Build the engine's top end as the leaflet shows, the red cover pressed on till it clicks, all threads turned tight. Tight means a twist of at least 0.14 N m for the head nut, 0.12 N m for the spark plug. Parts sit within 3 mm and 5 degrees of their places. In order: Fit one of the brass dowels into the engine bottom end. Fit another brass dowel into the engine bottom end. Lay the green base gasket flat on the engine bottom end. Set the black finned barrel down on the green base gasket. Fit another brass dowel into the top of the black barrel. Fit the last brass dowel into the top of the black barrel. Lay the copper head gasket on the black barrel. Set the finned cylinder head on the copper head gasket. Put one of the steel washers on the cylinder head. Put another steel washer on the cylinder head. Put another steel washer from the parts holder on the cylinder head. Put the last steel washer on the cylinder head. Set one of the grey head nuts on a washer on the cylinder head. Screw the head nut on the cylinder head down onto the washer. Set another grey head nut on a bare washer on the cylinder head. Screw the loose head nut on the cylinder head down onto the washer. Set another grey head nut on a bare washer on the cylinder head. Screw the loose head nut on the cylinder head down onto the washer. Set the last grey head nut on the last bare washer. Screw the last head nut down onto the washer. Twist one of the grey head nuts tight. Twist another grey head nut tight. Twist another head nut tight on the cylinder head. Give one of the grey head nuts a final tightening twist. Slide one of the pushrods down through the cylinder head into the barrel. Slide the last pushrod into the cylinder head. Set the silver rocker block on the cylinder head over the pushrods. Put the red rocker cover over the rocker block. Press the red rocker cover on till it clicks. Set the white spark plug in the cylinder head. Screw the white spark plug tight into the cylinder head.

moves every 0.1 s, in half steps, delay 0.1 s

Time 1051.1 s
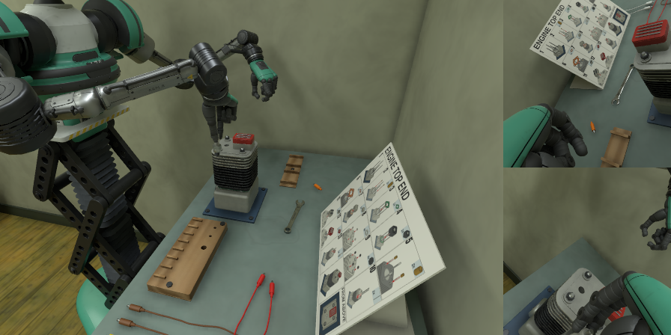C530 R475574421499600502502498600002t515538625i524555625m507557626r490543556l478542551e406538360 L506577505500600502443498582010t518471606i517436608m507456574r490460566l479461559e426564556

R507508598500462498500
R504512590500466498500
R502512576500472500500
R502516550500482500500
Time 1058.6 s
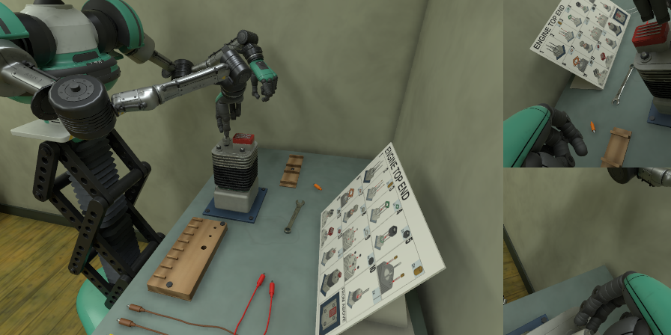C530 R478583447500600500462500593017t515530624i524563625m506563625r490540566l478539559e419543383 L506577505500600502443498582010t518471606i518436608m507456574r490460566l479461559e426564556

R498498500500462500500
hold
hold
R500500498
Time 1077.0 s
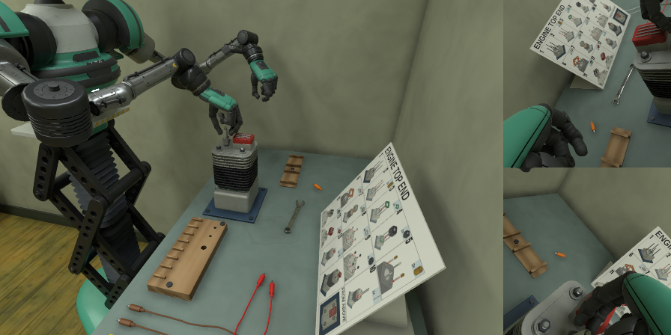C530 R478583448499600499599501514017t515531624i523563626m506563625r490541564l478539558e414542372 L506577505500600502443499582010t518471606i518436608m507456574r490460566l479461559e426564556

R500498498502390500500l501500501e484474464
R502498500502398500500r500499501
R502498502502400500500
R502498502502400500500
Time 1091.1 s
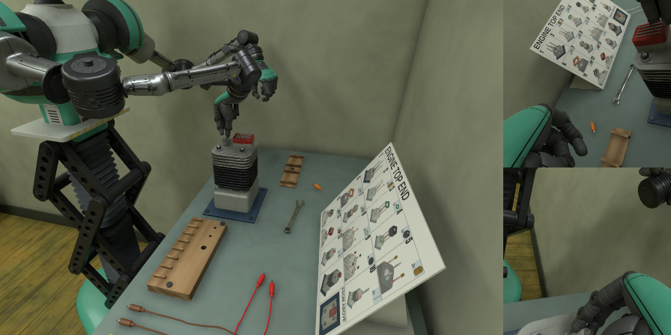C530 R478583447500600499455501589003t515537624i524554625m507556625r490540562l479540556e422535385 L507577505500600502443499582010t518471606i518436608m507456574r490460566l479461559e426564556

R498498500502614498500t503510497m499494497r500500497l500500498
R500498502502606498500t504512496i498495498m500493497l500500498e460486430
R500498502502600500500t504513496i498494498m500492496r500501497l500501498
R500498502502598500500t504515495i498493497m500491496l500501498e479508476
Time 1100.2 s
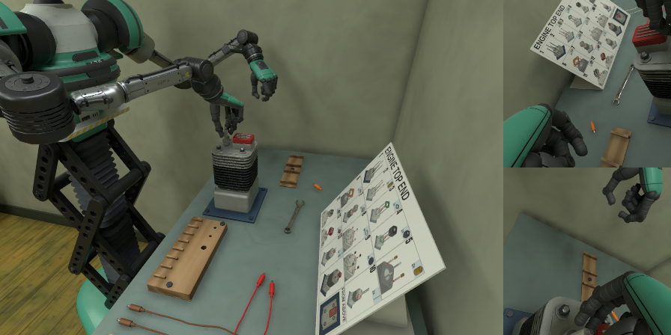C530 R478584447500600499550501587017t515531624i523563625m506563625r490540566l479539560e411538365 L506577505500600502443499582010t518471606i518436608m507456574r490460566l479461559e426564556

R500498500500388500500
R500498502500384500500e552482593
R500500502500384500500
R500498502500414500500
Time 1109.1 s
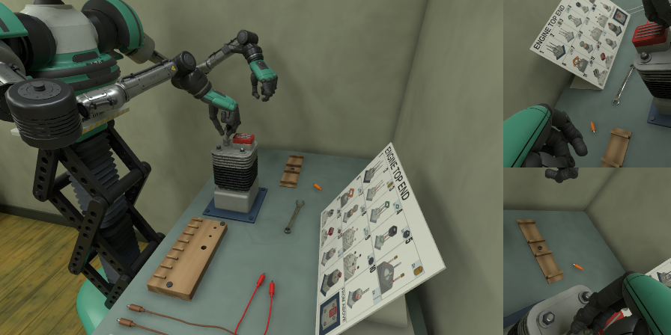C530 R478584447500600500599500517001t514538623i524553625m506555625r490542557l478542551e411541367 L506577505500600502443498582010t518471606i518436608m507456574r490460566l479461559e426564556

R502498502500582500500
R500498500498536500500
hold
hold
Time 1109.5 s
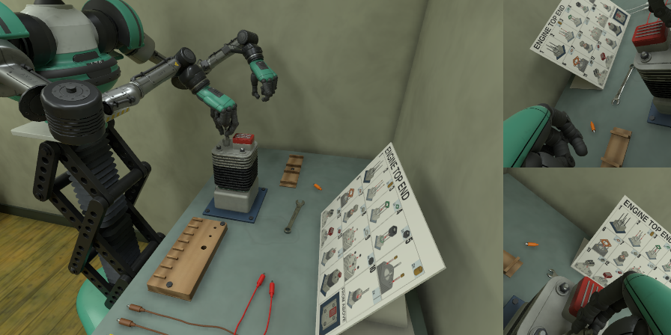C530 R478584448501600500596499471001t514538624i524553625m505555625r490543556l478542551e417544378 L506577505500600502443498582010t518471606i518436608m507456574r490460566l479461559e426564556

Rt503513496i498493498m500493497
Rt502510497i499495498m500495498
R500496498
hold
Ri498494498
Rt503512496m500494497
Rt503513495i498493497m500493496
Rt503512496m500494497
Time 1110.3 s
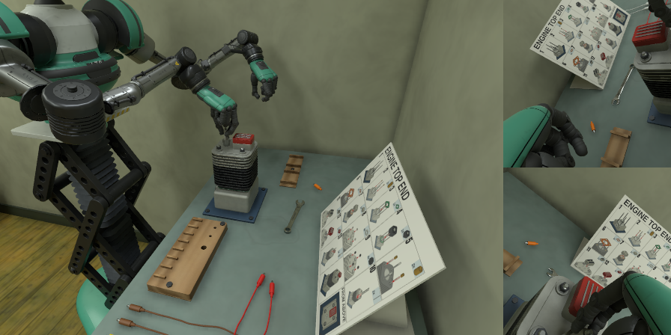C530 R478584448500600499596500471001t514537624i524553625m505555625r490543556l478542551e417544379 L506577505500600502443499582010t518471606i518436608m507456574r490460566l479461559e426564556

Rt501505499i499497499m500497499
Rt500499500i500501500m500501500
Rt500499500i500502500m500502500
Rt500498500i500502500m500502500
Rt500498500i500502500m500502500
Rt500496500i500505500m500505500r500500501
Rt501496500i500508500m500505500r500498503l500500503
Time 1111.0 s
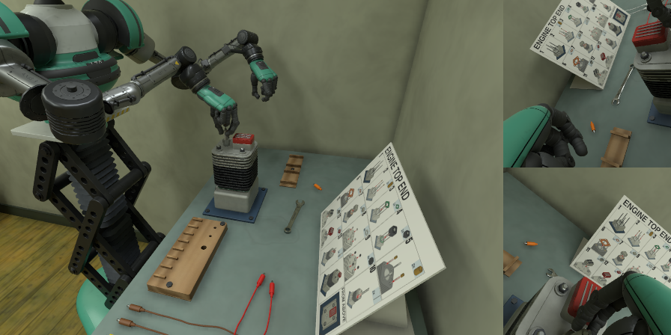C530 R478583447500600499596500471007t514534624i525556625m505557625r490543556l478542551e417544378 L506577505500600502443498582010t518471606i518436608m507456574r490460566l479461559e426564556

Rt501498500i499506500m501504500r500498506l501498505
Rt501499500i499503500r500499504l501497504
R500500500500498500500l501498504
R500500500500464500500r500500502l500499503
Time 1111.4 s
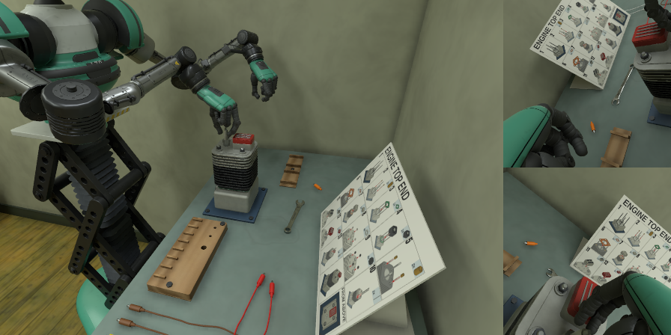C530 R478583447500600499596500471016t514531624i524563625m506562625r490540561l479540556e417544378 L506577505500600502443498582010t518471606i518436608m507456574r490460566l479461559e426564556

R498500500500418502500l500500503
R498498498500390502500r500500502e464478428
R498498496500384500500r500500502
R500498498502388500500r500500502e479472458
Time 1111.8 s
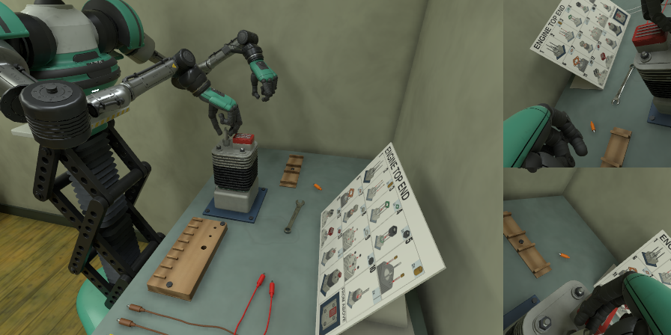C530 R478583447499600498596502528016t515531624i524563625m506562625r490541563l478539559e411540367 L506577505500600502443499582010t518471606i518436608m507456574r490460566l479461559e426564556

R502498500502396500500r500500502
R502496500502400500500
R502498500502400500500
R502498500502398500500
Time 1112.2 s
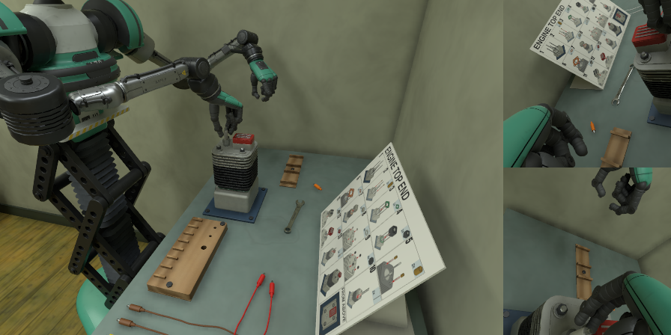C530 R478583447499600498559502581016t515531624i524563625m506562625r490541565l479539559e410538365 L506577505500600502443498582010t518471606i518436608m507456574r490460566l479461559e426564556

R500500500502392502500
R500500502500386502500
R500500504500382500500e553472599
R500498504500394500500
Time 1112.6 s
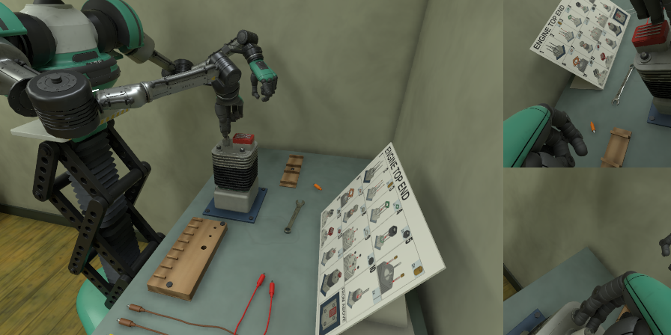C530 R478583447499600499486501599016t515531624i524563625m506562625r490541566l479539559e418539377 L506577504500600502443498582010t518471606i518436608m507456574r490460566l479461559e426564556

R500498500500434500500
hold
hold
hold
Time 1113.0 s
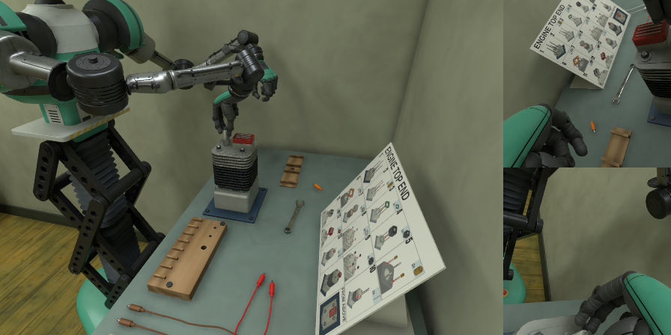C530 R478583448500600500440500580016t515531624i524563625m506562625r490541566l479539559e424534391 L507577505500600502443499582010t518471606i518436608m507456574r490460566l479461559e426564556

R500500500500500500500
Rm500499500
Rt500504500i500495500m500495500
hold
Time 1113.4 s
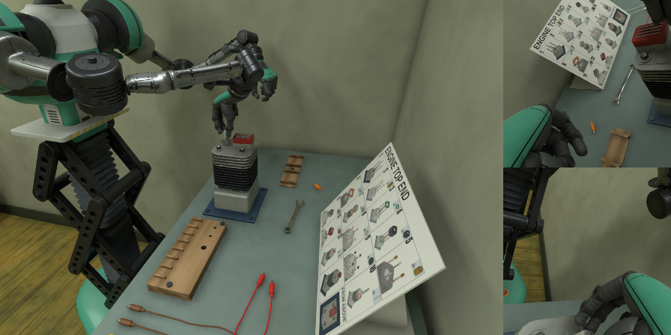C530 R478583447500600500440500580016t515531624i524563625m506562625r490541566l479539559e424534391 L506577505500600502443498582010t518471606i518436608m507456574r490460566l479461559e426564556

Rt500504500i500495500m500495500
Rt500504500i500495500m500495500
Rt500499500i500495500m500495500
Ri500495500m500500499
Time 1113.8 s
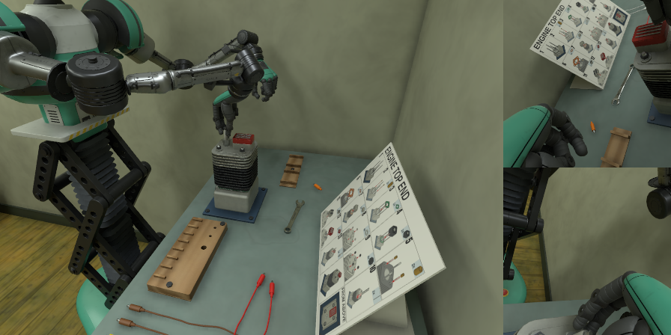C530 R478583447500600500440500580007t514535624i524557625m506557626r490541566l479539559e424534391 L506577505500600502443498582010t518471606i518436608m507456574r490460566l479461559e426564556

Rt501502500m500498499
R500500498t501509498i499497499m500495498r500500499
Rt502515496i498495497m499492497r500500497l500500497
Rt501513496l501500497
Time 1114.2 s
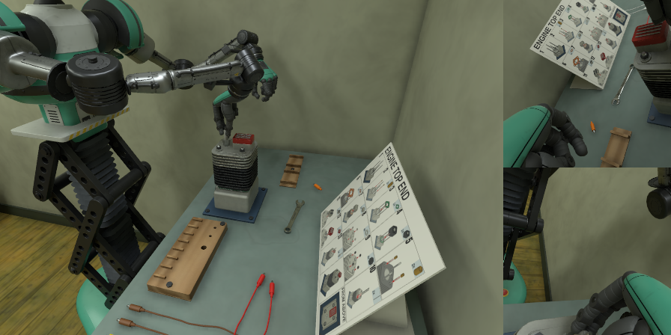C530 R478583447500600500440500580005t515535625i524553626m507556626r490541566l479539559e424534391 L506577505500600502443499582010t518471606i518436608m507456574r490460566l479461559e426564556

R500500498500528500500t501513496i499495498m499492496r500500497
R500500500498574498500t501512496r500500497l501501498e469514419
R500498498500606498500l501501498
R498498498502616500500t501513496i498493498m500492497r500500497l500500498
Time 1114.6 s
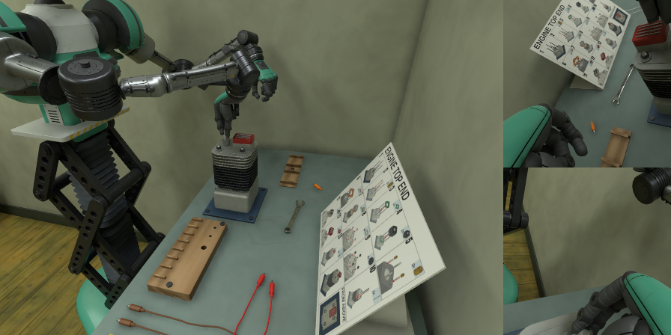C530 R478583447500600498460501592002t515537624i524553625m506555625r490540562l479540556e422536384 L506577505500600502443499582010t518471606i518436608m507456574r490460566l479461559e426564556

R500498498502612500500t502514495i498493497m500490496l500500498e453494417
R500498500502604500500t502515495i498492497m500489495r500501497l500500498
R498498500502600498500i498492496m499488494l500501498
R498498500502600498500r500501498l500501498e480516480
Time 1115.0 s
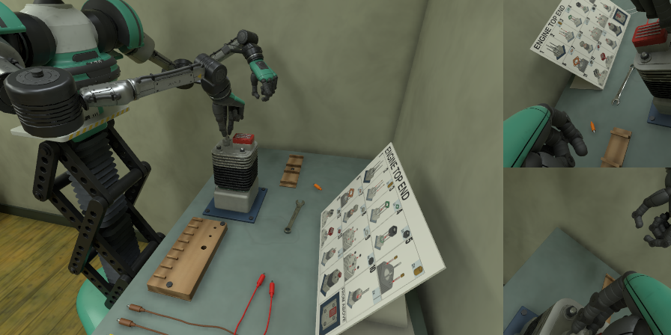C530 R478583447499600499537501593002t514537624i524553625m507556626r490541559l479540553e412535366 L506577505500600502443499582010t518471606i518436608m507456574r490460566l479461559e426564556

R498498500500600500500
R500498500500608500500i498493497r499501499l500501499
R500498500500614500500
R500498500500618500500
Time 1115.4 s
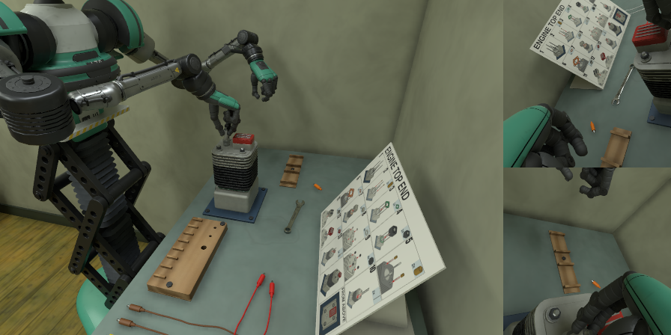C530 R478584447499600499590501544001t514538624i524553625m506555626r490542557l478541551e411538365 L506577505500600502443498582010t518471606i518436608m507456574r490460566l479461559e426564556

R500498500500612500500i498492497r500501499
R500498500498576498500
R500496500498532498500
R498496498t502513496i498494498m500490495
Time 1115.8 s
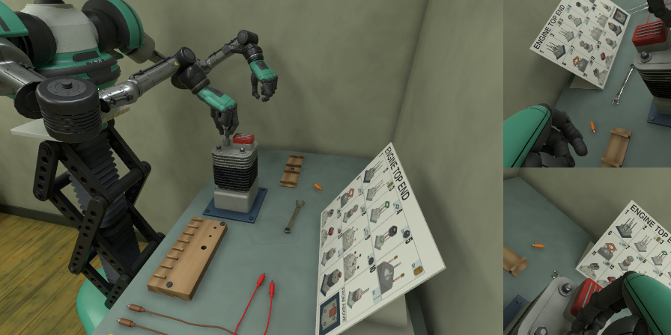C530 R478584448500600500596500471001t514537624i524553625m506555626r490543556l478542551e417542378 L507577505500600502443498582010t518471606i518436608m507456574r490460566l479461559e426564556

Rt502511497i499496499m500492496
Rt501509497m500493496
Rt500503499i500498499m500497499
Rt499500500i500500499m499500500
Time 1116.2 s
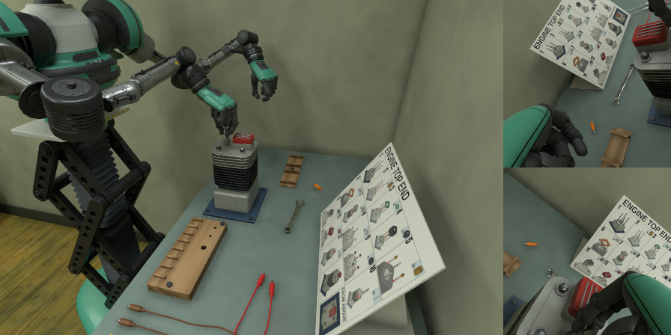C530 R478583448500600500596500471002t515537624i524554626m506555626r490543556l478542551e417542378 L507577505500600502443498582010t518471606i518436608m507456574r490460566l479461559e426564556

Rt500499500i500501500m499501500
Rt500498500i499502500m500502500
Rt500498500i499502500
Rt500495499i500506499m500506499r500500501l500500501
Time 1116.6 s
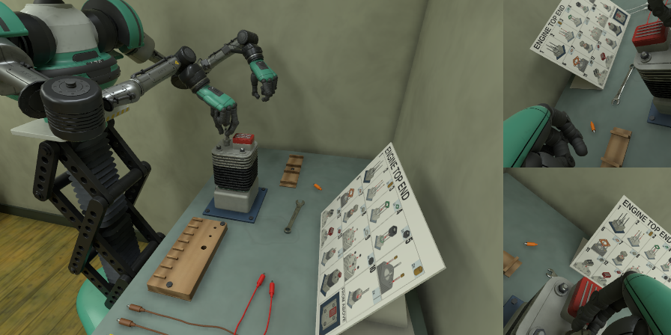C530 R478583448500600499596500471007t514535625i524556626m506557626r490543556l478542551e417542378 L506577505500600502443498582010t518471606i518436608m507456574r490460566l479461559e426564556

Rt500496500i500507499r500500503l501498503
Ri500507500r500499504l501497504
R500500500i500503500m501502500r500498507l500499503
R500500500500496500500t501500500i500500501l500499502
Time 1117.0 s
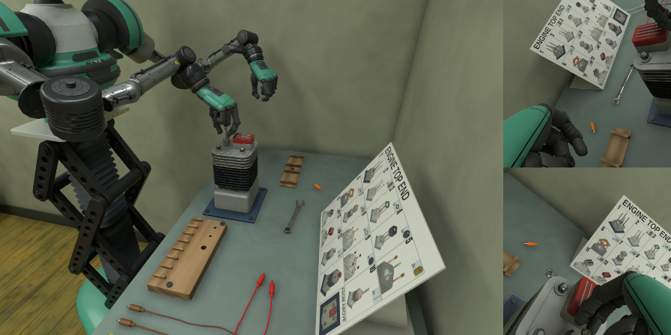C530 R478583447500600499596500471017t514531624i524563625m505562625r490542560l479539554e417542378 L506577505500600502443498582010t518471606i518436608m507456574r490460566l479461559e426564556

R500500500500458502500r500500503l500500502
R500500500500414502500r500500502e471484437
R500500496500390500500r500500502l500500502
R498498496500384500500
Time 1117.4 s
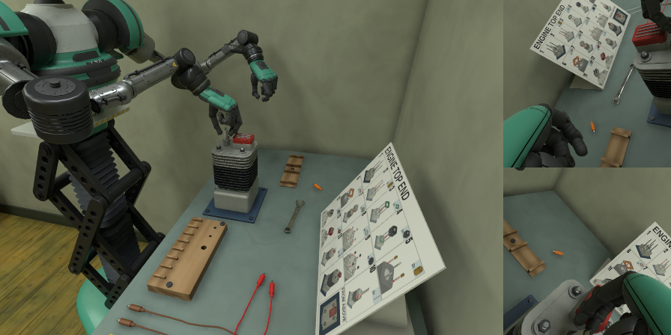C530 R478584448499600499599501510017t515531624i524563626m506563625r490541564l478539557e414541372 L506577505500600502443499582010t518471606i518436608m507456574r490460566l479461559e426564556

R500498498502390500500l501500502e482472462
R502496500502396500500
R504496500502402498500l501500502
R502496500502402500500l500500501
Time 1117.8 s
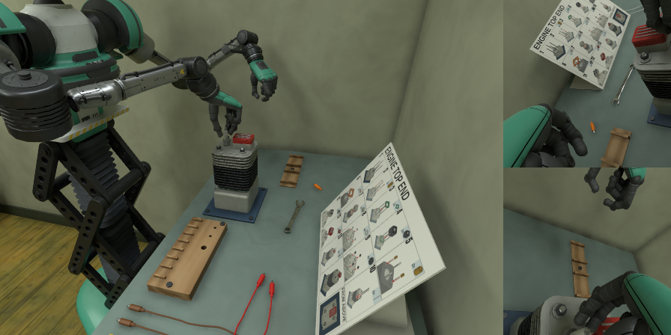C530 R478583447499600498564502577017t515531624i524563626m507563625r490541566l479539559e410536364 L506577505500600502443498582010t518471606i518436608m507456574r490460566l479461559e426564556

R502500500502402500500
R502500500502394500500
R500500500500386500500
R498500502500382500500e555476601
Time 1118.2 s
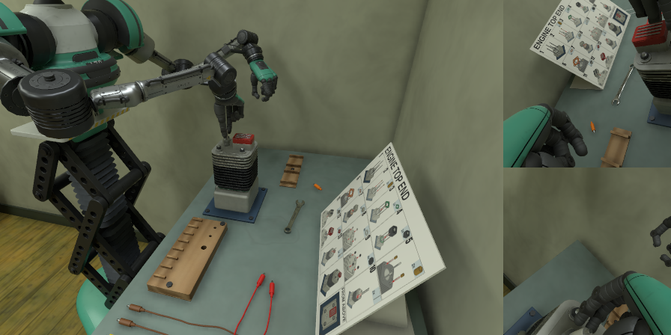C530 R478583447500600499496501600017t515531624i524563626m507563625r490541566l479539559e415538372 L506577505500600502443498582010t518471606i518436608m507456574r490460566l479461559e426564556

R498498504500394500500
R500498502500434500500
hold
R500500496498496500500
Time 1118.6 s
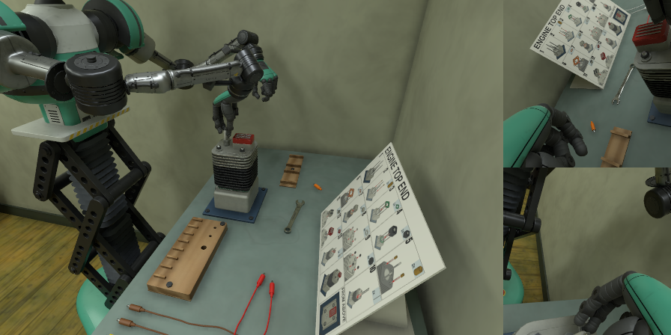C530 R478583448500600501440499580017t515531624i524563626m507563625r490541566l479539559e424534390 L507577505500600502443499582010t518471606i518436608m507456574r490460566l479461559e426564556

hold
hold
hold
hold
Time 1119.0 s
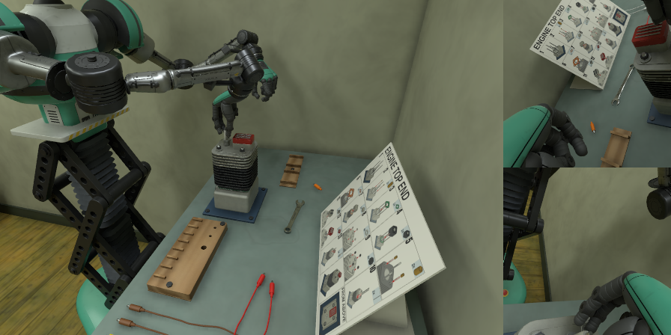C530 R478583447500600500440500580017t515531624i524563626m507563625r490541566l479539559e424534391 L506577504500600502443498582010t518471606i518436608m507456574r490460566l479461559e426564556

R500500500
R500502500
hold
hold
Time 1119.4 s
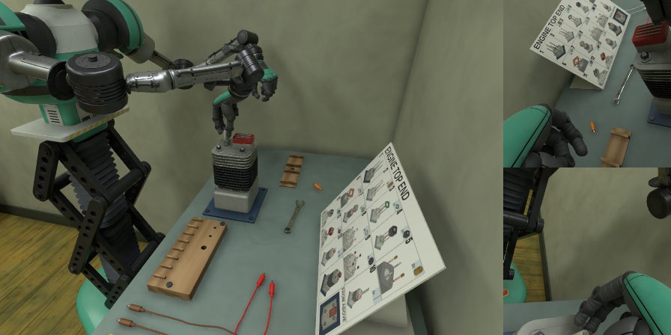C530 R478583447500600500440500580017t515531624i524563626m507563625r490541566l479539559e425534391 L506577505500600502443498582010t518471606i518436608m507456574r490460566l479461559e426564556

hold
Rt500503500i500495500m500496500
Rt500505500i500494500m500495500
Ri500494500m500495500
Rt500505500i500493500m500494500
Rt500499500i500493500m500495500
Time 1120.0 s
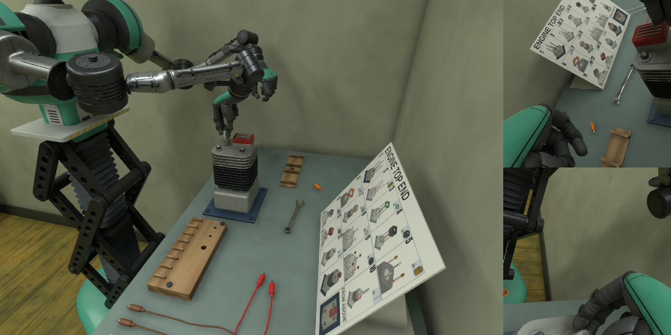C530 R478583447500600500440500580009t515534625i524557626m507559625r490541566l479539559e425534391 L506577505500600502443498582010t518471606i518436608m507456574r490460566l479461559e426564556

Rt500499500m500494500
Rt500506498i499497498m500498498
Rt501514496i498496498m499496497r500500498l500500498
Rt502521493i498494496m499494495r500500497l501500497
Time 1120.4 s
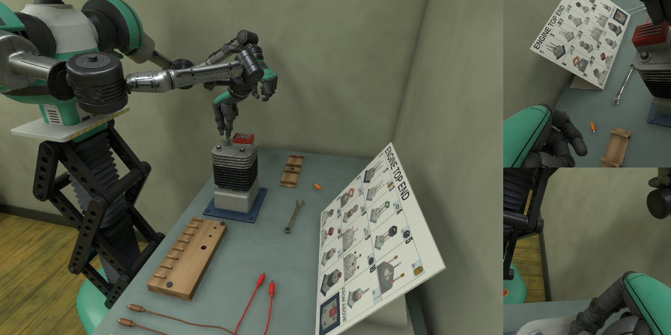C530 R478583448500600500440500580005t515534625i524552626m507555626r490541566l479539559e425534391 L506577505500600502443499582010t518471606i518436608m507456574r490460566l479461559e426564556

Rt501514496i499498498m499495498
R500498500500510500500i499497498m500495498r500500497l501501497
R500498502498550500500t501511496i499496498m500494497r500500497
R500498502500592498500l500500498e461512402
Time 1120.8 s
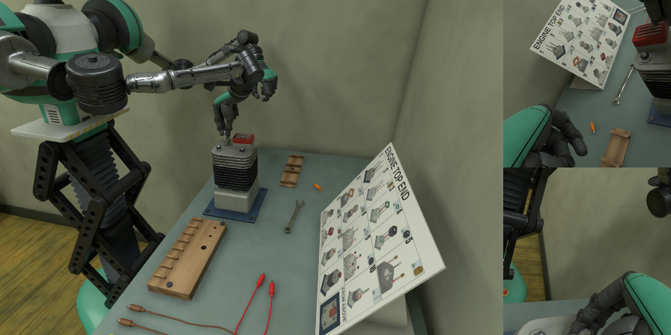C530 R478584447500600499445500584002t515537624i524553626m506556626r490541562l479540556e423535387 L507577505500600502443498582010t518471606i518436608m507456574r490460566l479461559e426564556

R498498500502614498500r500500497l500500498
R498498500502614498500i498495498l500500498
R500498502502606500500m499493497r500501497l500501498
R500496502502598500500t503512496i498494498m499491496l500501498
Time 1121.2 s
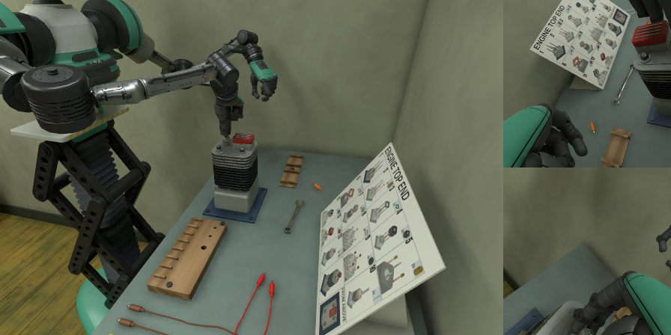C530 R478584447500600499510501599002t514538624i524553625m506557625r490541559l479540553e415536371 L506577504500600502443498582010t518471606i518436608m507456574r490460566l479461559e426564556

R500498502502596500500t503514495i498493497r500501498e478494468
R500498502502596500500t503515495m500491496l500501499e485530492
R500496502502600500500t503516494i498493497r499501499l500501499e493548511
R500496502500608500500m500490495
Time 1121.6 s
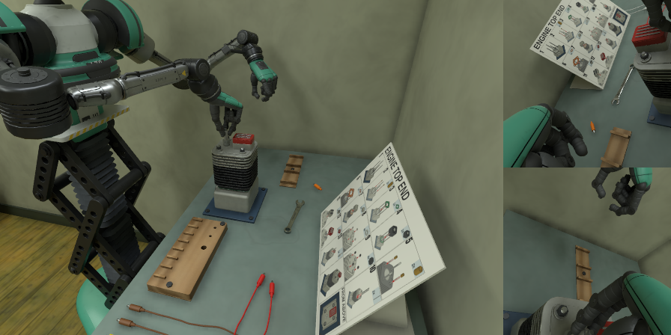C530 R478584447500600499572501570001t514538624i524552625m506556625r490542557l478541551e410537364 L506577505500600502443499582010t518471606i518436608m507456574r490460566l479461559e426564556

R500496502500614500500
R502498502500618500500
R500496502500604500500
R500496500498562500500
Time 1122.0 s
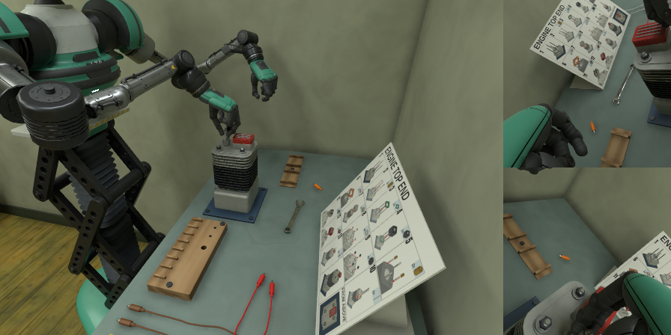C530 R478584448500600500600500498001t514538624i524552625m507556625r490542556l478542551e414543372 L506577505500600502443498582010t518471606i518436608m507456574r490460566l479461559e426564556

R500496500498524500500
Rt505516495r500501499
hold
Rt503510497i499496499m499493497
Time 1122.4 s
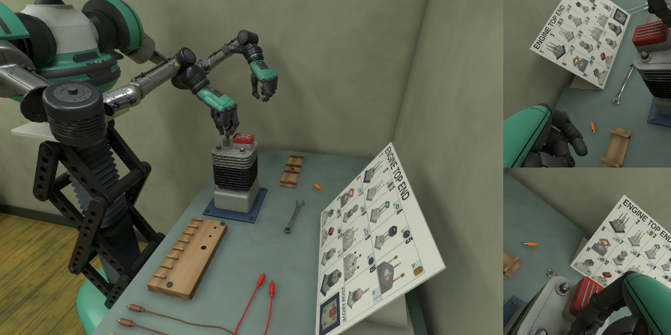C530 R478584448501600500596499471001t514538624i524552625m507556625r490543556l478542551e417545379 L506577505500600502443498582010t518471606i518436608m507456574r490460566l479461559e426564556

Rt500502499i500499499m500498499r500499500
Rt499499500i500501500m500501500
Rt500499500m500502500
Rt500499500i500502500m500502500
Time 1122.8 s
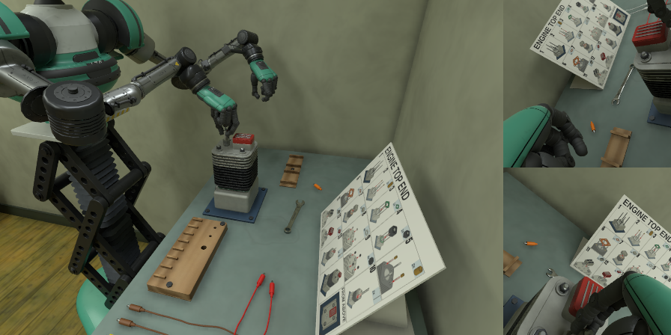C530 R478584448500600499596500471004t514536624i525553625m507557626r490542556l478542551e417545379 L506577505500600502443498582010t518471606i518436608m507456574r490460566l479461559e426564556

Rt500498500i500503500m500503500
Rt500495500i500508500m500505500r500499502l500499501
Rt501495500i500510500m500504500r500499503l501497503
Rt501498500i499507500r500499507l501498505
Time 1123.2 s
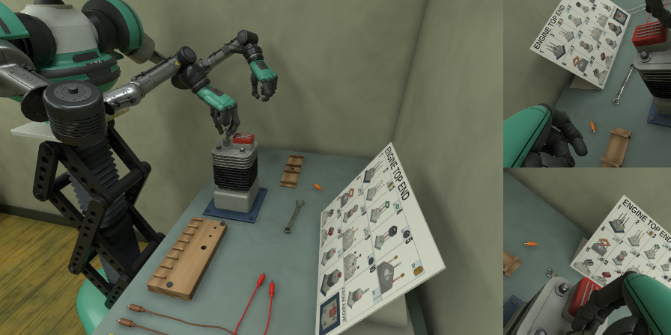C530 R478583448500600499596500471010t514534624i525557625m507561626r490542556l478542551e417545379 L506577505500600502443498582010t518471606i518436608m507456574r490460566l479461559e426564556

Ri499502500r500499506
R500500500500486500500m500500499l500500502
R500500500500444502500r500501503l500500502e481486456
R500500498500404502500r500500502
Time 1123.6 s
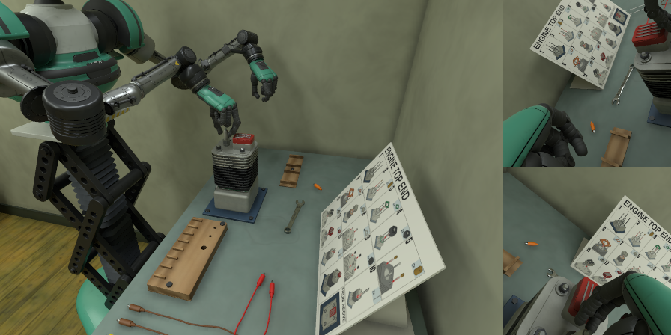C530 R478584448500600499597500474016t514531624i524563625m507563626r490540563l478539556e417545378 L506577505500600502443498582010t518471606i518436608m507456574r490460566l479461559e426564556

R500498496500386500500r500500502
R498498498502386500500l501500502e472478447
R500498500502392500500r500500501e486470465
R502498500502398500500
